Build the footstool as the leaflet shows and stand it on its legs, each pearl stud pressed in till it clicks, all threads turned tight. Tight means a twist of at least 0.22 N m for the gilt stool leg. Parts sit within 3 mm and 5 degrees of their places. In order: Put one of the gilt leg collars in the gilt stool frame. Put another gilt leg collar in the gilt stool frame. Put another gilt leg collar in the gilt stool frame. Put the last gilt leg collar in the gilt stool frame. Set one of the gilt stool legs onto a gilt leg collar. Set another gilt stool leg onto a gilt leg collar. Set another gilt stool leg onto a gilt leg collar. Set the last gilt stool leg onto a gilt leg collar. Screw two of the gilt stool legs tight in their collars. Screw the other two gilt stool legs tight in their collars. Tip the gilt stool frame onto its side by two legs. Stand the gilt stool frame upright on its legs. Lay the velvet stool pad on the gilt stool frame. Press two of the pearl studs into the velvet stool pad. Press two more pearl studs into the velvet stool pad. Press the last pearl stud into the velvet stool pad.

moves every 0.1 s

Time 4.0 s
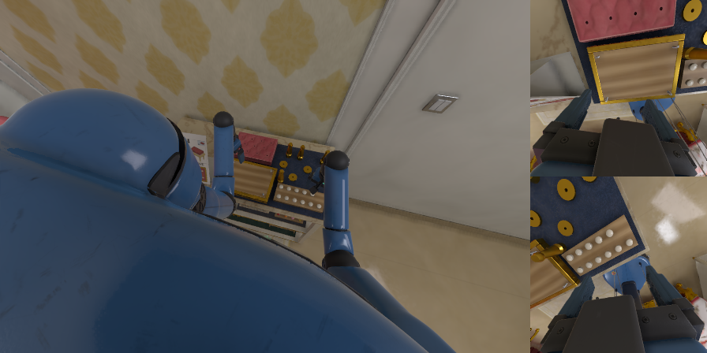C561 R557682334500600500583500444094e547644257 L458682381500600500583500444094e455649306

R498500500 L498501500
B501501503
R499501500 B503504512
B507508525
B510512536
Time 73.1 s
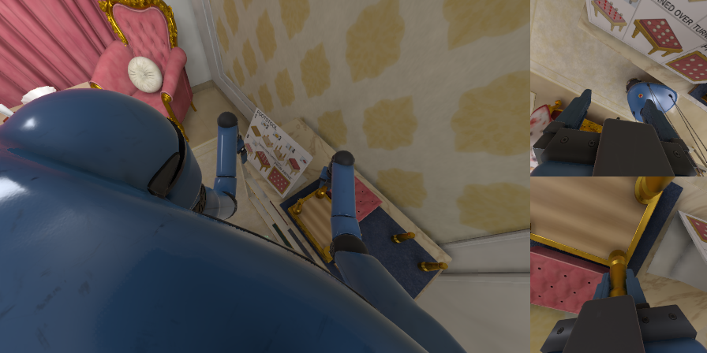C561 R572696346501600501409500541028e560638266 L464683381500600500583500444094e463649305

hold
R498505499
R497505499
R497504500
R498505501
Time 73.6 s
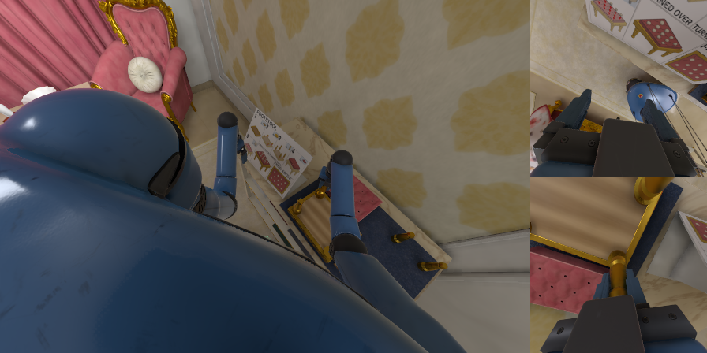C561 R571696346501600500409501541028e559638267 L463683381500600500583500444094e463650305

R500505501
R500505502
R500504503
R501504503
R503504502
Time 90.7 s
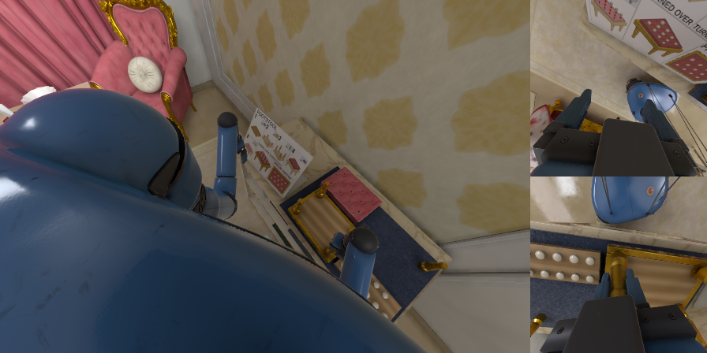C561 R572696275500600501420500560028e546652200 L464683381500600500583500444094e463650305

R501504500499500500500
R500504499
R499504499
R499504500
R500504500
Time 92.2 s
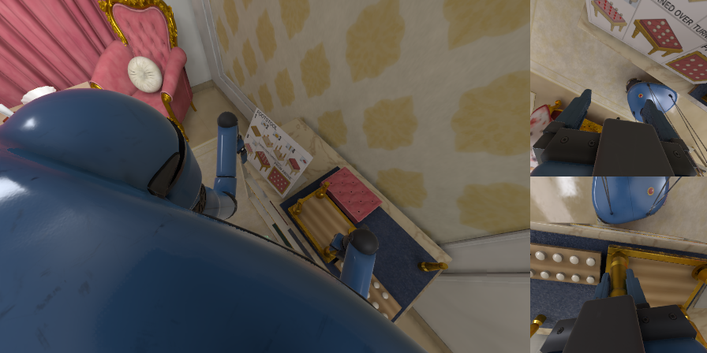C561 R572697274500600500420500560028e546652199 L463683381500600500583500444094e463649305

R501502500500500500500
R501503500
R500503500501500500500
R500503500
R500503500501500500500
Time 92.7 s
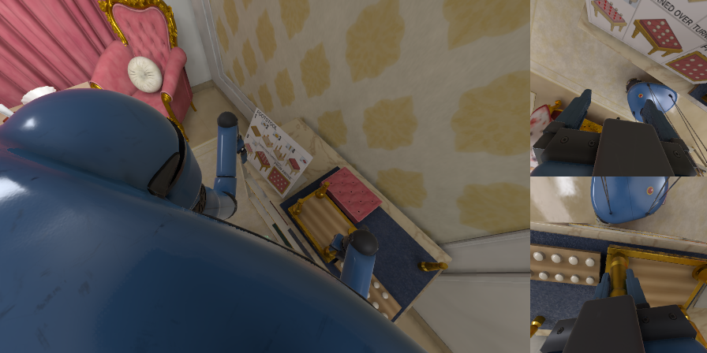C561 R572698274499600501420499560028e546652199 L464683381500600500583500444094e463649305

R500504501
R500504501
R500504500
R500504500
R500505500
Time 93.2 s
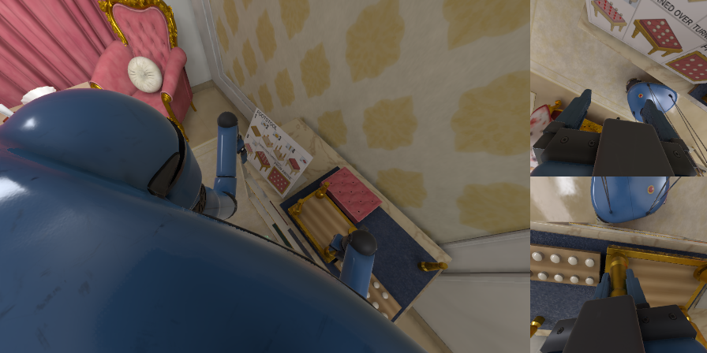C561 R572699274500600501420499560028e546652199 L464683381500600500583500444094e463649305

R500505500500500500500
hold
R500505500499500499500
hold
R500504499
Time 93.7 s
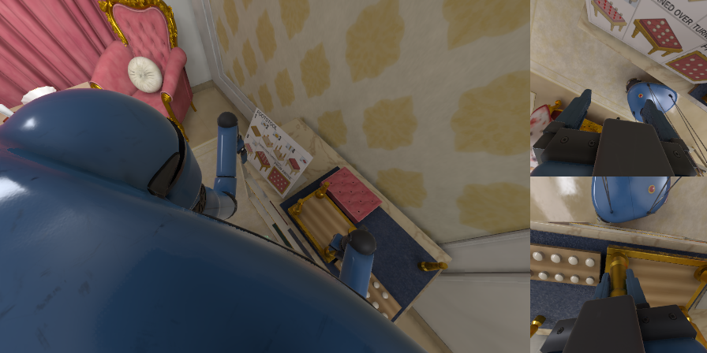C561 R572699274501600501420500560028e546652199 L464683381500600500583500444094e463650305

R500504499500500500500
R500501501
hold
hold
hold
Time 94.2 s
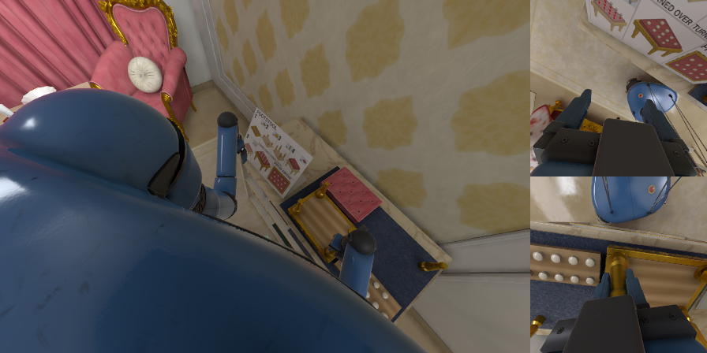C561 R572699274501600501420500560028e546652199 L463682381500600500583500444094e463650305

hold
R501502501500523500500
R501503502500547500500
R501504502501557500500
R501504502501558500500
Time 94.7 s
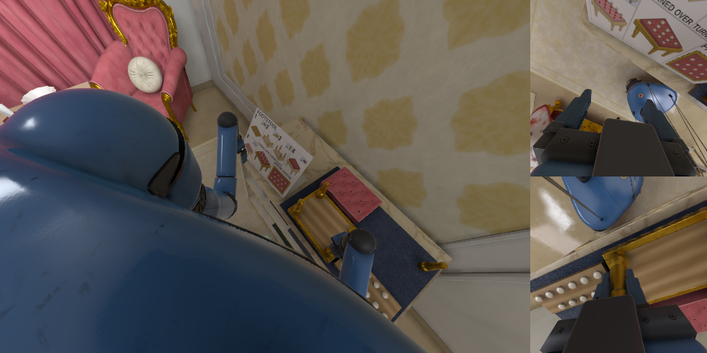C561 R573699275501600501475500597028e546652200 L464683381500600500583500444094e463650305

R501504501501559500500
R502504501501560500500
R502504501501560501500
R501504501502560500500
R501504500501560500500
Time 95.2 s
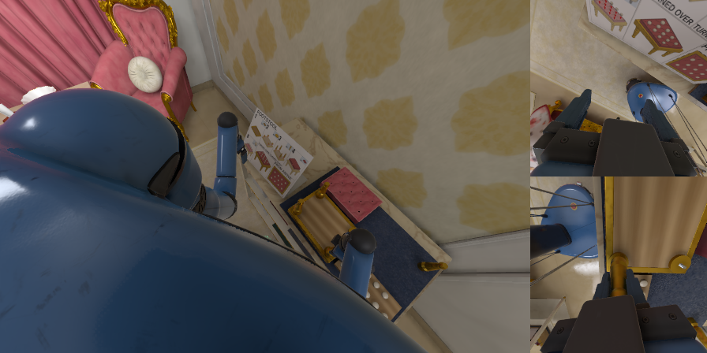C561 R573699275500600500576499565028e546652200 L464683381500600500583500444094e463650305

R501504500501560500500
R501504500501560500500
R501504500501560500500
R501504500501559500500
R500504500501559500500
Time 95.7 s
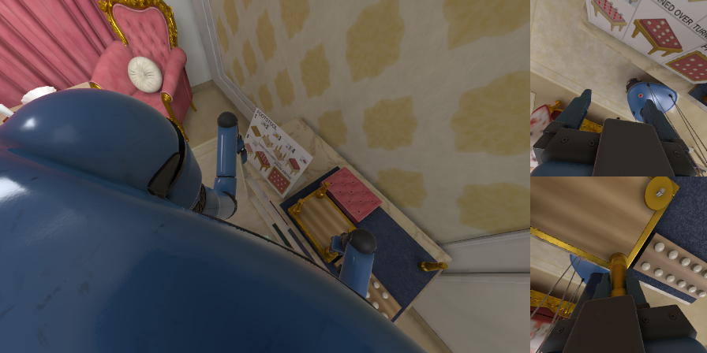C561 R573699275501600501591500459028e546652200 L464683381500600500583500444094e463650305

R500504500500560500500
R500504500500560501500
R500504500501560501500
R499504500501559500500
R499504500501559500500
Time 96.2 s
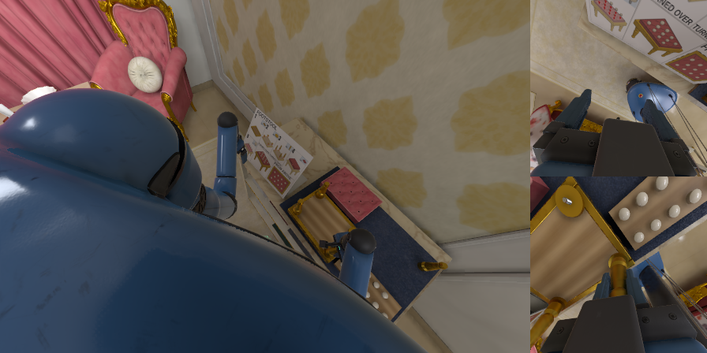C561 R573699275502600500503500400028e546652200 L464683381500600500583500444094e463650305

R499504501501560501500
R499504501502560501500
R499504501502560501500
R499504502502560500500
R499504502502559500500
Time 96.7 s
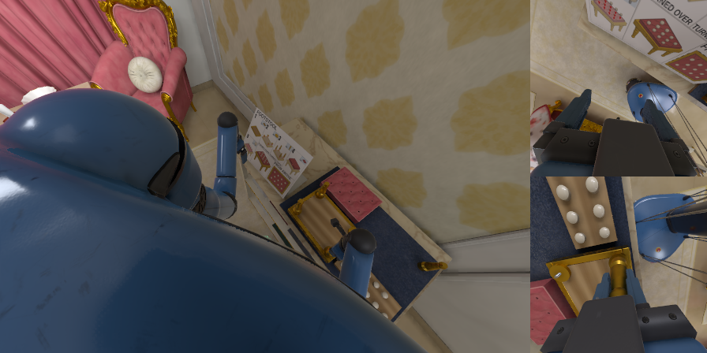C561 R573699274501600500416500445028e546652200 L464682381500600500583500444094e463650305

R500504502502559500500
R500504502501556500518
R500504502501535500500
R500504502501513499500
hold
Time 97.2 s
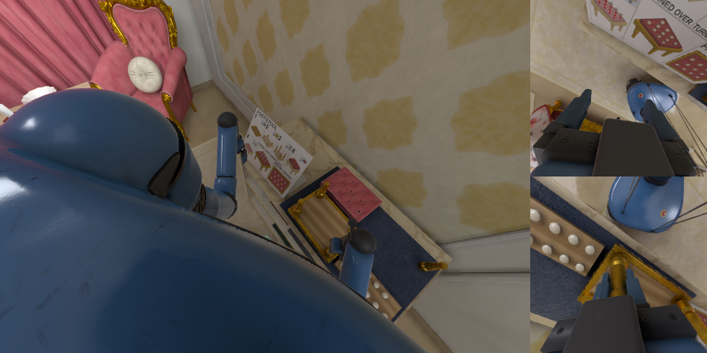C561 R573699275501600500402500518030e546652200 L464682381500600500583500444094e463650305

R501504502501500500500
hold
hold
hold
hold
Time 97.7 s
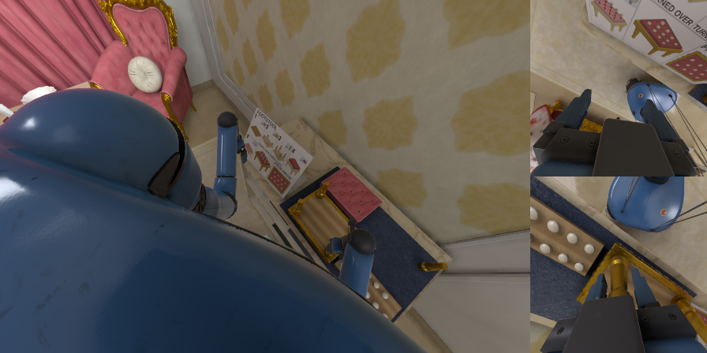C561 R573700275500600501402500517046e546652199 L464683381500600500583500444094e463649305

hold
hold
R502497512
R504492524
R505490528
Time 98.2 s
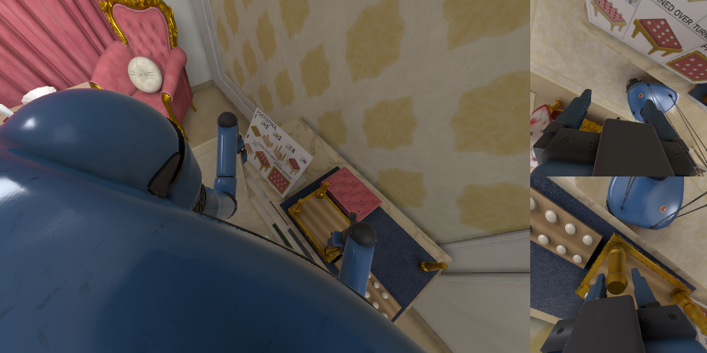C561 R574697281501600501402500517046e548653205 L464682381500600500583500444094e463650305

R507491526500499500500
R516495513500492500500
R528498497500484500504
R543499488500476500500
R554499486500470500500
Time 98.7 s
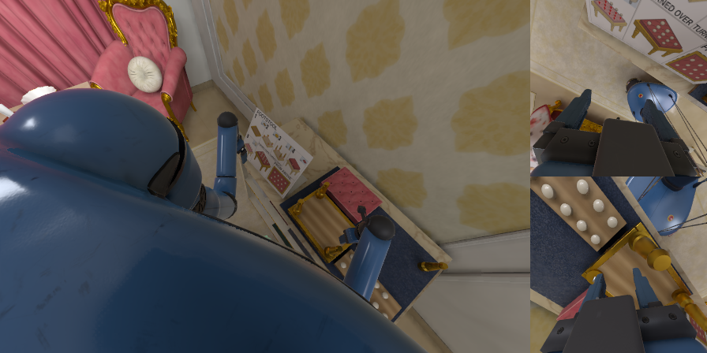C561 R589694283500600501401500489050e551654214 L464683381500600500583500444094e463650305

R559499485500466499500
R560498485500465499500
R560499484499465499500
R561499484499465499500
R561498484499466499500
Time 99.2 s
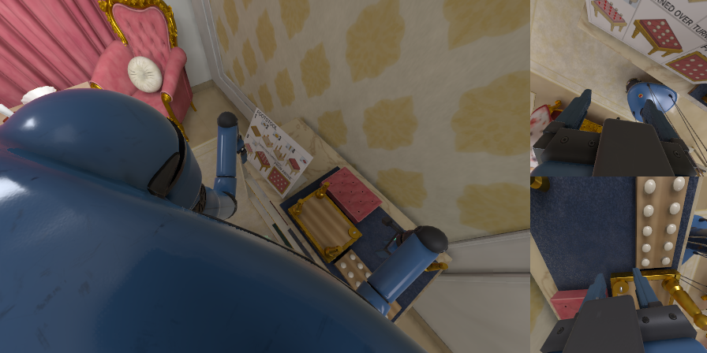C561 R622693275500600501428500430050e561653223 L463683381500600500583500444094e463649305

R561498484500466499500
R560499484500465499500
R561498484499465499500
R561498484499465499500
R560498484500466499500
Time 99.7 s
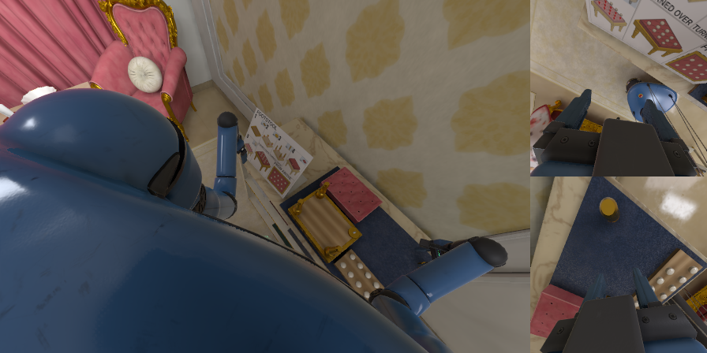C561 R655692266500600501486501401050e582647231 L463683381500600500583500444094e463649305

R558498485500467499500
R554499486500469499500
R542500489500478499500
R528502493500489499500
R514506497500496499500
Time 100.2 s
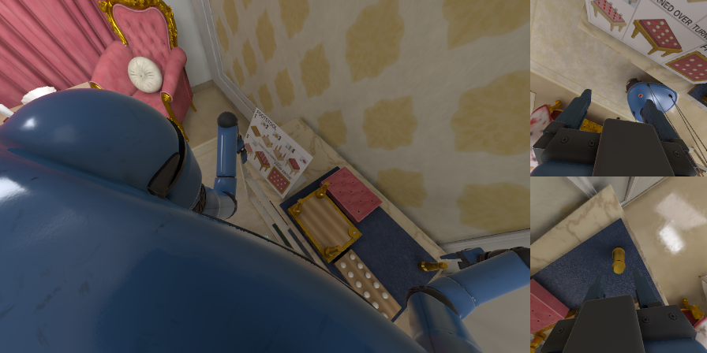C561 R678692260500600501526501403050e602637234 L463683381500600500583500444094e463650305

R505509500
hold
hold
R500502500
hold
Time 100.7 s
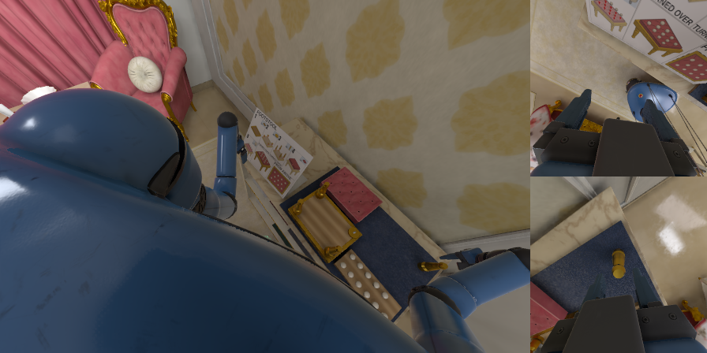C561 R679693260500600501526501403050e603636234 L464683381500600500583500444094e463650305

hold
hold
R500514501
R500528501499499500500
R500535500
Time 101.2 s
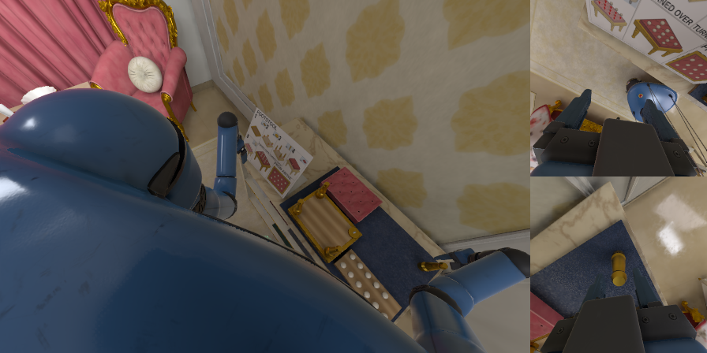C561 R679701261500600500527500404050e604636234 L464683381500600500583500444094e463650305

R500534500
R500526500
R500516500
R500507500
hold
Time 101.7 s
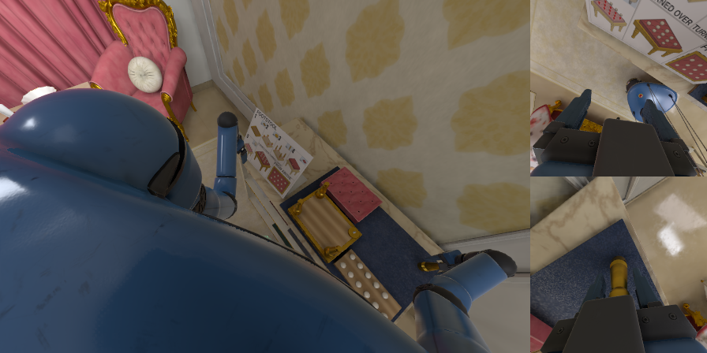C561 R678711261500600500527500404050e605634235 L463683381500600500583500444094e463650305

hold
R500501500500500500460
R500502500500500500460
R500502500500500500460
R500501500500500500460
R500501500500500500471
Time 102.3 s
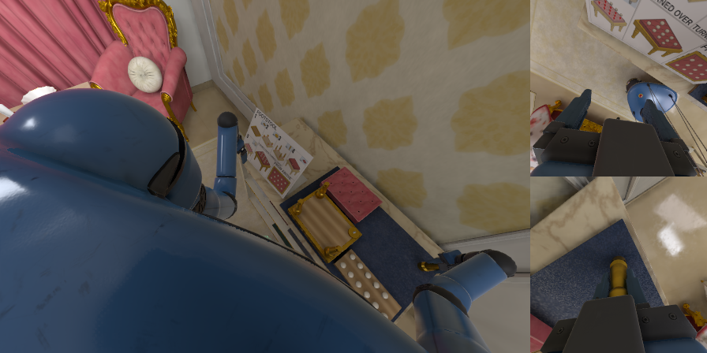C561 R678711261500600500527500404028e605634235 L463683381500600500583500444094e463650305

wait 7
R501501500
hold
R501501500
hold
hold
R495488502500494500500
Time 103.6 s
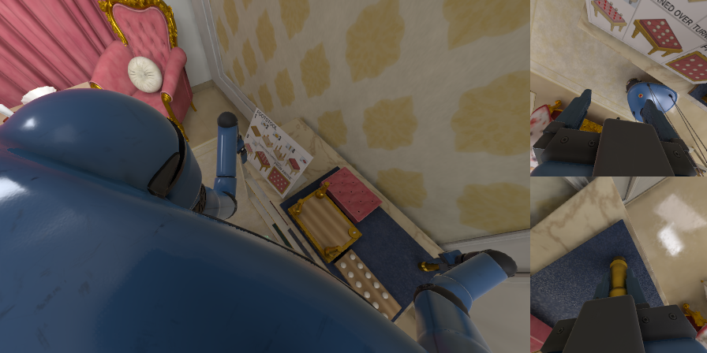C561 R678711261500600500528500404028e605634235 L463683381500600500583500444094e463649305

R489476506500485500500
R478478511500469500500
R469484514500454501500
R463490517500447501500
R462494518500446500500
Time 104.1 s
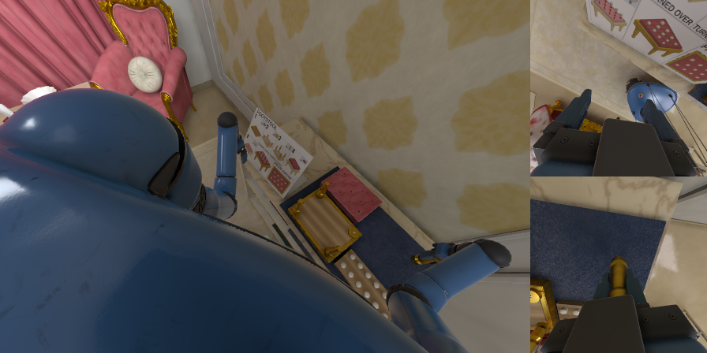C561 R664700268500600500586500448028e593642234 L464683381500600500583500444094e463650305

R463496518500446500500
R463496518500446501500
R463496518500447501500
R463496518500447500500
R463496518500446500500
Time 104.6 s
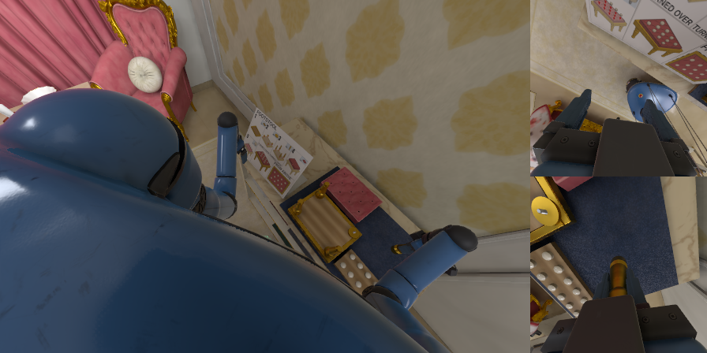C561 R643697278501600500589499546028e578648233 L463683381500600500583500444094e463650305

R463496518500446501500
R463496518500447501500
R463496518500447500500
R463496518500447500500
R463495517500447501500
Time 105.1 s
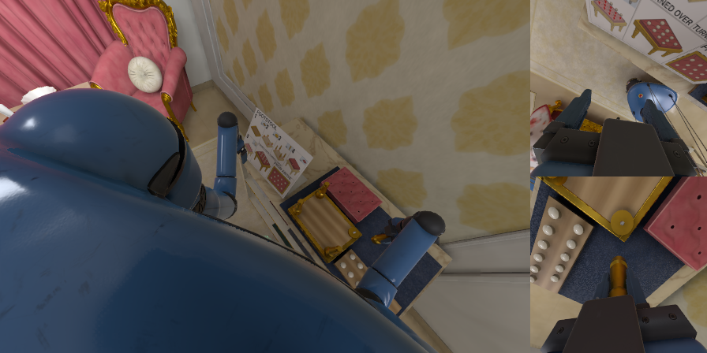C561 R622694288501600500506500600028e568651232 L463683381500600500583500444094e463650305

R463495517500446501500
R464496518500448501500
R469497516500459500500
R475499512501472500500
R484504507501485501500
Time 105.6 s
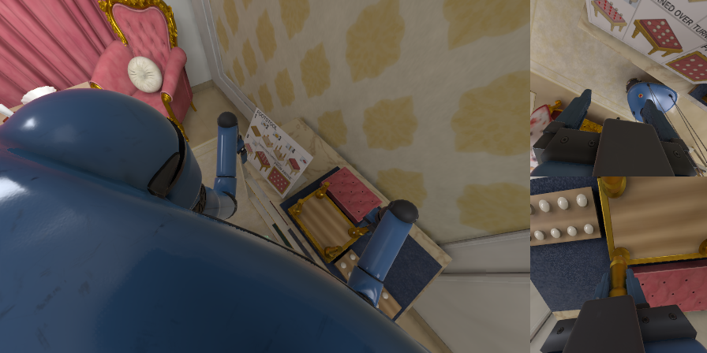C561 R606692296501600500436500577028e562652231 L464683381500600500583500444094e463649305

R493508503500495501500
hold
R500503500
hold
R500501500
hold
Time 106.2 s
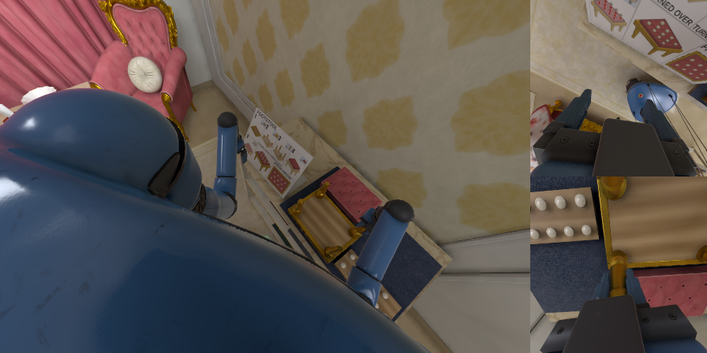C561 R605694296500600500435500576028e561652231 L463683381500600500583500444094e463650305

hold
R500502500
R501504500
R501506500
R500507499
R499507499
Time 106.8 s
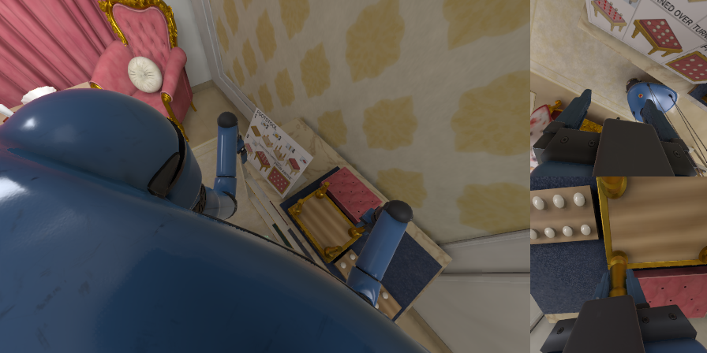C561 R605696296500600500435500576028e561652230 L463683381500600500583500444094e463649305

R500506500
R500505500
R500504500
hold
hold
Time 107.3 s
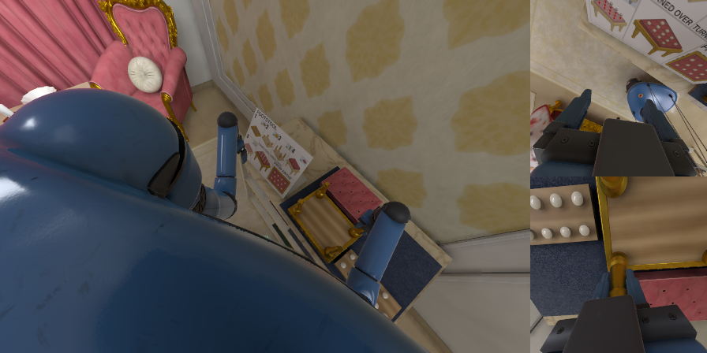C561 R605698296500600500435500576028e561652230 L463683381500600500583500444094e463650305

hold
R500502500500523500500
R500504500500547500500
R500503500500556500500
R500503500500558500500
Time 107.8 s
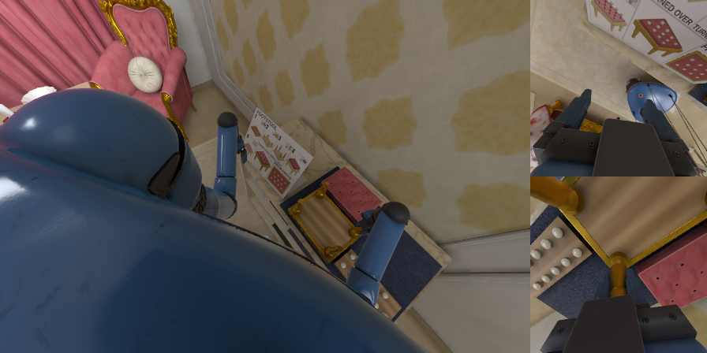C561 R605699296500600500496500600028e561652230 L464683381500600500583500444094e463650305

R500503500500559500500
R500503500500559500500
R500503500500559500500
R500503500500559500500
R500503500500559500500
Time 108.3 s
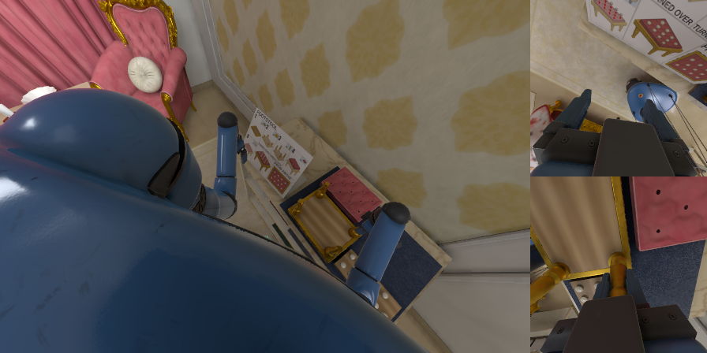C561 R605699296500600500588500547028e561652230 L464683381500600500583500444094e463650305

R500503501500559500500
R500503501500559500500
R500503501500559500500
R500503501500559500500
R500503500500559500500
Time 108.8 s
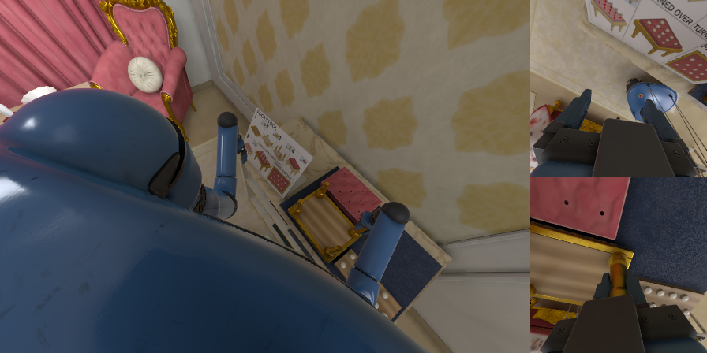C561 R605699296500600500580500440028e561652230 L464683381500600500583500444094e463650305

R500503500500559500500
R500503500500559500500
R500503500500559500500
R500503500500559500500
R500503500500559500500
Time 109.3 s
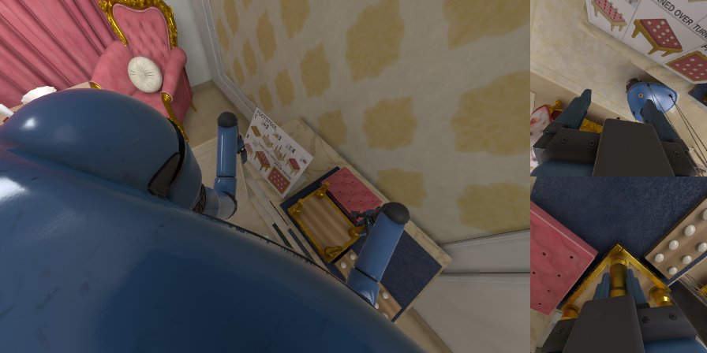C561 R605699296500600500481500402028e561652230 L464683381500600500583500444094e463650305

R500503500500559500500
R500503500500559500500
R500503500500559500500
R500503500500560500500
R500503500500559500500
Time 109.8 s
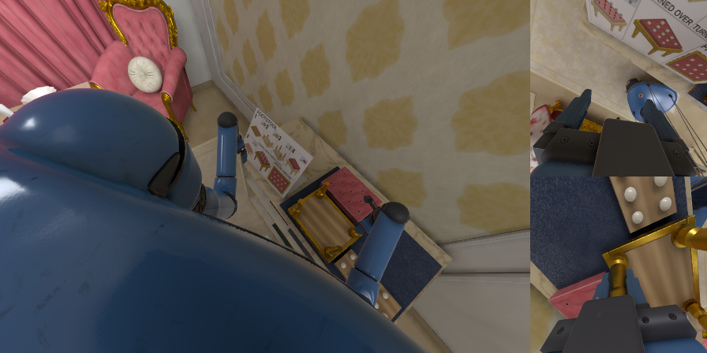C561 R605699296500600500403500475028e561652230 L464683381500600500583500444094e463650305

R500503500500559500500
R500503500500555500518
R500503500500534500500
R500503500500512500500
hold
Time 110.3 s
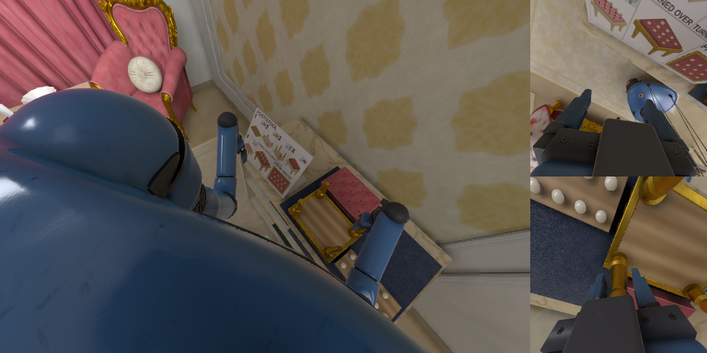C561 R605699296500600500407500538046e561652230 L463683381500600500583500444094e463649305

hold
hold
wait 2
R499487500 L506501498503494499500
R499473501501500500500 L512500497505489499500
R499469503503499498500 L513499496506487498500
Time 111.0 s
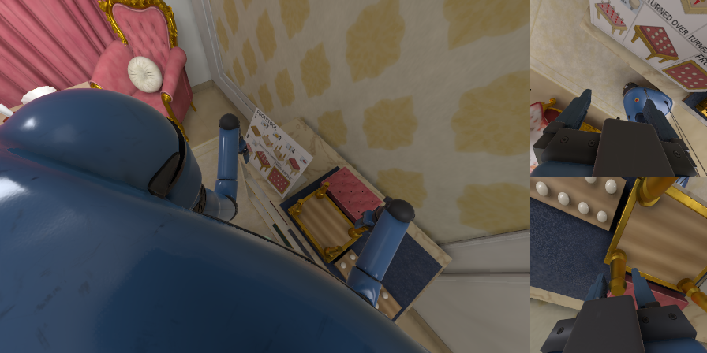C561 R605691296501600501407500538046e561652230 L467682380501600505588502453094e463650302

R499472504505495496500 L514499495506486498460
R499480503504477496500 L516499495504484498460
R499488503501457497500 L519499494503482497460
R499492503500449496500 L521499493502480496500
R499492504501448495500 L522500492501479495460
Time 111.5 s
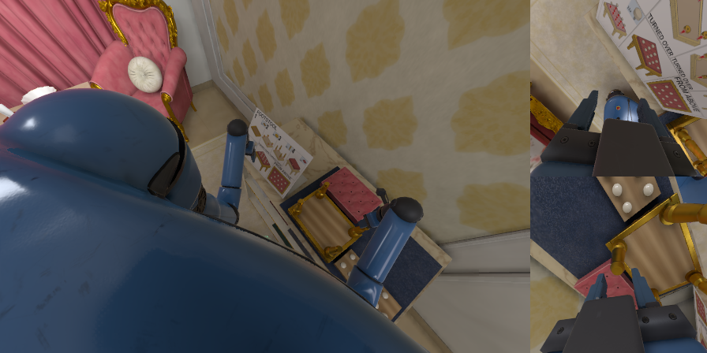C561 R604682298505600509404507475046e561652230 L477681377503599512599499486064e465652296

R498493503501448494500 L522499492500479495500
R498492503501448494500 L522499491499479495500
R498492504500448493500 L522498491498479494500
R498492504500448493500 L522498491498479494500
R497493504499448492500 L522499491498479494500
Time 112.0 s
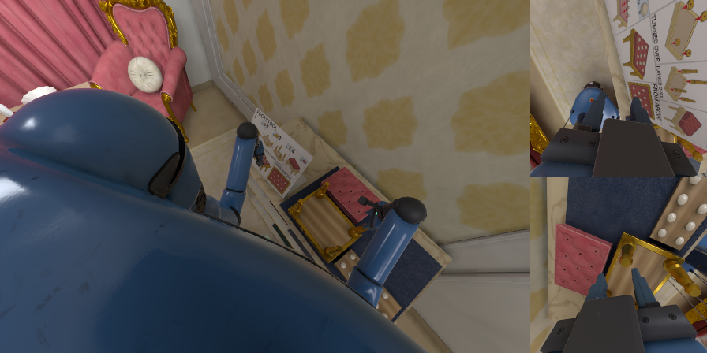C561 R603677300506599515470516406046e560652230 L489680372508599512596489526046e467652293

R498493505499449491500 L522499492497479494500
R498493506499449489500 L523498492497479495500
R498493506499449487500 L523498491497479495500
R497494505496449488500 L522499491497479494500
R496495505493450488500 L522499491497479494500
